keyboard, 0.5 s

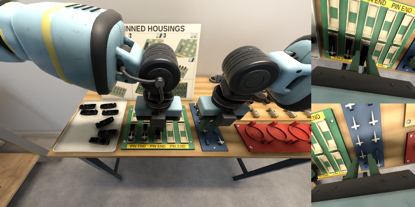R 172 317 185, 0 100 0, 100 0 1, 25. L 7 311 179, 0 100 0, 100 0 -2, 18. Base. Head 0 48. Camera 356, 0 74 67, 100 0 0

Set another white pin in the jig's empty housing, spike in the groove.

R> f16 s1 L> f20 q1 x5
